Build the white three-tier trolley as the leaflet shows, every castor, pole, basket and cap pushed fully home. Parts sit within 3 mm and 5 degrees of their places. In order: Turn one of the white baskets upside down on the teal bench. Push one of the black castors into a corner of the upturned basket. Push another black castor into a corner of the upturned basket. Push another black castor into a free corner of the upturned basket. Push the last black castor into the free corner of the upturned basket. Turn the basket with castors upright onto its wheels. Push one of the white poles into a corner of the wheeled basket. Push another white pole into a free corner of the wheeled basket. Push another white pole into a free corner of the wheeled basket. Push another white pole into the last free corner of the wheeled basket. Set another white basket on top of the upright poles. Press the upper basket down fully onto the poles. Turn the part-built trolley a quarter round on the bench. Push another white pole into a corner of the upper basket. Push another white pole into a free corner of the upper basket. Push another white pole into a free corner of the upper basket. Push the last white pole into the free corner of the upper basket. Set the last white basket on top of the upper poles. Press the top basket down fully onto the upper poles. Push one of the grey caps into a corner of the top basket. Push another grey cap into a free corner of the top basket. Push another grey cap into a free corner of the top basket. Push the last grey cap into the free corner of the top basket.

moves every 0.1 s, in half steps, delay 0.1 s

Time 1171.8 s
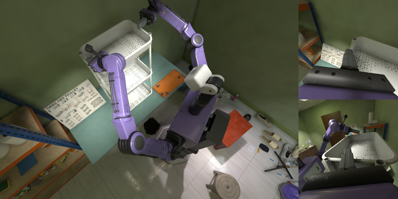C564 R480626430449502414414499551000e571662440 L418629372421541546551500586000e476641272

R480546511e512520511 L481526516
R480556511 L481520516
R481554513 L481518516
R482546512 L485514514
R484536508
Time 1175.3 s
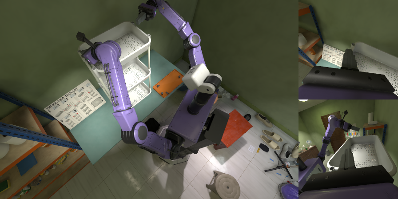C564 R479619430449504414414500551000e567660437 L416618373423545545550500586000e481638281

R486550485 L500552500500502500500
R485550487 L499552502
R488544489 L500546500
R493532493 L500532500
R498524496 L501524498
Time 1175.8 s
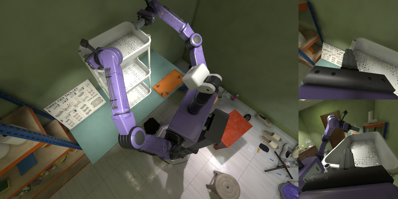C564 R477627428449503414414500551000e571662440 L416626373423545546551500586000e478640276

R501518498 L501518498
R500514500 L500516500
L500518500
L499524502
L496532502
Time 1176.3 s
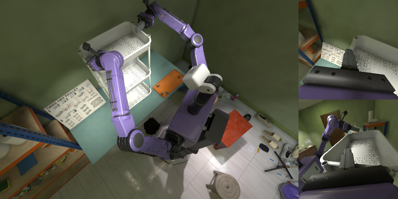C564 R477630427449503414414499551000e572663441 L417629373423545546551500586000e477640274

L492540504
L491544506
R491508506 L487546508
hold
hold
